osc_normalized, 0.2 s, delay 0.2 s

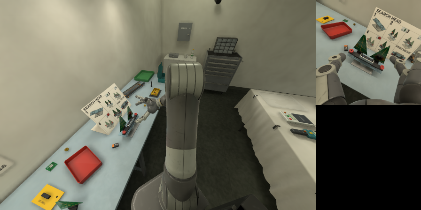R 583 -35 243, 46 74 -49, 89 -40 23, 129, tips 0 -78 176, 30 125 157, 0 74 179, -30 125 157. Camera 14 115 794, 66 -38 -65, -49 -87 0

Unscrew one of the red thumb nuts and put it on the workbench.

[0.217, -0.098, -0.111, -0.196, 0.264, -0.149, -0.35, 0.000, 0.027, -0.002, 0.000, 0.000, 0.000, 0.000, -0.046, -0.003, 0.000, 0.000, 0.000]
